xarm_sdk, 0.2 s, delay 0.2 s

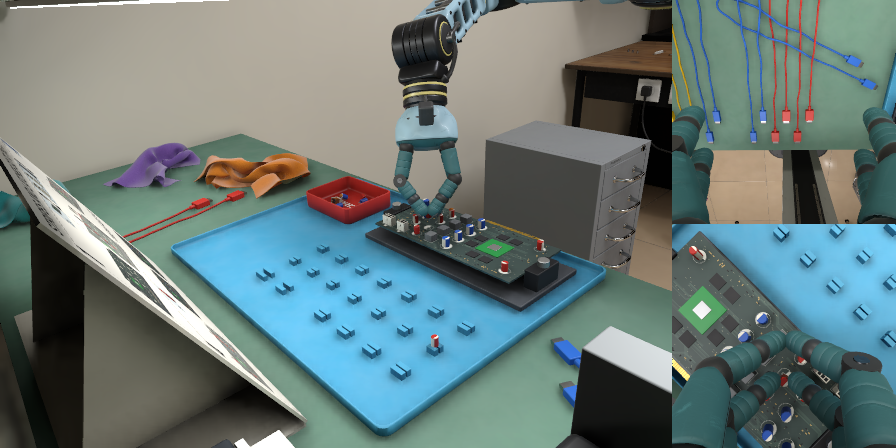R 421 -341 76, 29 31 -91, 73 -68 0, 0, tips 19 -5 131, 19 8 131, -19 10 132, -19 -10 132. L 489 103 267, 0 0 -100, 0 -100 0, 112, tips 19 66 131, 19 -66 131, -19 -66 131, -19 66 131. Base. Camera 890 139 381, -50 -75 -43, -81 58 -9
right.set_servo_cartesian([420.5, -340.5, 76.4, -179.7, -25.1, 46.9])
right.set_gripper_position(0)
right.move_thumb(18.6, -5.3, 131.0)
right.move_index(18.6, 8.3, 131.1)
right.move_middle(-18.6, 10.4, 131.6)
right.move_ring(-18.6, -10.3, 131.7)
left.set_servo_cartesian([488.8, 102.5, 266.5, -179.9, 0.1, 0.0])
left.set_gripper_position(850)
left.move_thumb(18.6, 66.1, 131.0)
left.move_index(18.6, -66.1, 131.0)
left.move_middle(-18.6, -66.1, 131.0)
left.move_ring(-18.6, 66.1, 131.0)
base.move(0.0, 0.0, 0.0)

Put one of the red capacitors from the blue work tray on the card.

right.set_servo_cartesian([420.6, -340.4, 65.6, -179.7, -25.1, 46.9])
right.move_thumb(18.6, -3.7, 130.4)
right.move_index(18.6, 6.8, 130.5)
right.move_middle(-18.6, 6.5, 130.3)
right.move_ring(-18.6, -7.0, 130.5)
base.move(-0.1, 0.1, 0.0)
